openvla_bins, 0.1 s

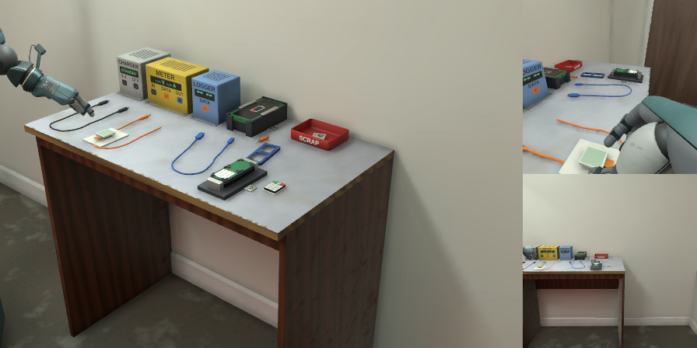R -467 -168 1712, 40 46 79, 77 30 -57, 18, tips 15 24 124, 15 70 125, 6 44 74. Base. Camera 1538, 0 -88 -47

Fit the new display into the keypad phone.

129 129 126 128 128 128 48 128 128 128 128 128 128 128 128 128 128 128 128
